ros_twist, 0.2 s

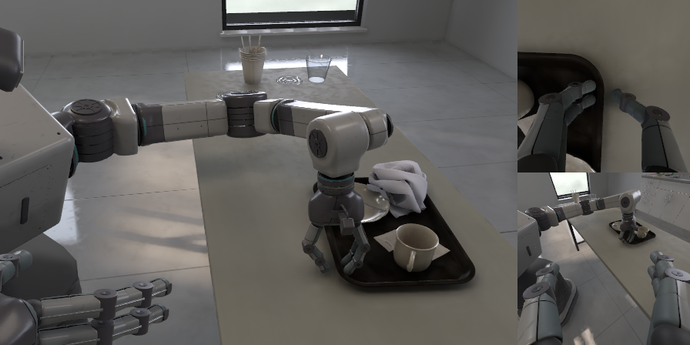R 629 -90 291, -19 89 -42, 97 23 4, 126, tips 0 -75 146, 12 74 147, -12 74 147. L 693 342 22, 15 -7 -99, -79 -61 -8, 22, tips 0 20 145, 12 -19 147, -12 -19 147. Camera 923 -252 592, -47 71 -53, 82 57 2

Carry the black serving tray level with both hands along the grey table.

right_twist: {linear: {x: 0.000, y: 0.000, z: 0.000}, angular: {x: 0.00, y: 0.00, z: 0.00}}
right_gripper: {position: 0.126}
right_thumb: {thumb_x: 0.000, thumb_y: 0.000, thumb_z: 0.000}
right_index: {index_x: 0.000, index_y: 0.000, index_z: 0.000}
right_middle: {middle_x: 0.000, middle_y: 0.000, middle_z: 0.000}
left_twist: {linear: {x: -0.121, y: -0.011, z: -0.001}, angular: {x: -0.03, y: 0.00, z: -0.47}}
left_gripper: {position: 0.021}
left_thumb: {thumb_x: 0.000, thumb_y: 0.000, thumb_z: 0.000}
left_index: {index_x: 0.000, index_y: 0.000, index_z: 0.000}
left_middle: {middle_x: 0.000, middle_y: 0.005, middle_z: 0.002}
